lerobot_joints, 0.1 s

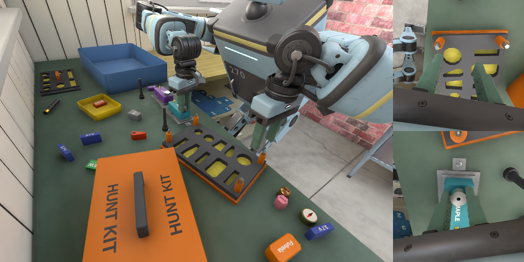R joints 134 15 -97 110 98 -83 168, 412 -6 62, 0 0 -100, 96 27 0, 22. L joints 122 71 -69 129 103 -106 -30, 385 319 136, -1 1 -100, 100 0 -1, 45. Torso joints 316. Base. Camera 725 497 419, -47 -63 -62, -83 56 7
{"right_j1.pos": 133.6, "right_j2.pos": 15.4, "right_j3.pos": -97.3, "right_j4.pos": 110.4, "right_j5.pos": 98.0, "right_j6.pos": -82.6, "right_j7.pos": 168.3, "right_grip.pos": 20, "left_j1.pos": 121.8, "left_j2.pos": 71.2, "left_j3.pos": -69.3, "left_j4.pos": 129.3, "left_j5.pos": 102.7, "left_j6.pos": -105.9, "left_j7.pos": -29.9, "left_grip.pos": 41, "t1.pos": 316.2, "forward.pos": 0.0, "left.pos": 0.0, "turn_left.pos": 0.0}

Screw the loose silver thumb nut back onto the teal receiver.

{"right_j1.pos": 133.5, "right_j2.pos": 15.6, "right_j3.pos": -97.4, "right_j4.pos": 110.7, "right_j5.pos": 97.8, "right_j6.pos": -82.4, "right_j7.pos": 168.4, "right_grip.pos": 30, "left_j1.pos": 121.8, "left_j2.pos": 71.2, "left_j3.pos": -69.3, "left_j4.pos": 129.3, "left_j5.pos": 102.7, "left_j6.pos": -105.9, "left_j7.pos": -29.9, "left_grip.pos": 41, "t1.pos": 316.1, "forward.pos": 0.1, "left.pos": 0.2, "turn_left.pos": 0.0}
